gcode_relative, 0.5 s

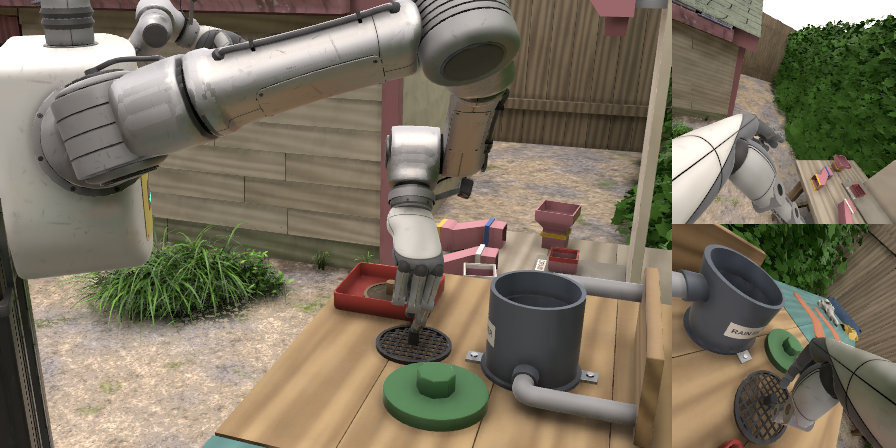R 471 -191 49, -12 2 -99, -22 -97 0, 14, tips 15 29 134, 16 71 135, 7 47 80, -11 43 71. L 402 540 289, 63 -53 -57, -60 -80 8, 104, tips 9 10 133, 25 -112 135, 7 -113 135, -11 -113 131. Base. Camera 95 -1065 535, 27 90 -35, 96 -29 -1

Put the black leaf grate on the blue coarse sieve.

T1 G91 G1 X0.4 Y-0.1 Z-22.1 A0.0 B0.0 C0.0 S1.9
T1 M100 (thumb) 1.0 5.1 0.0
T1 M100 (index) 0.6 -5.9 0.5
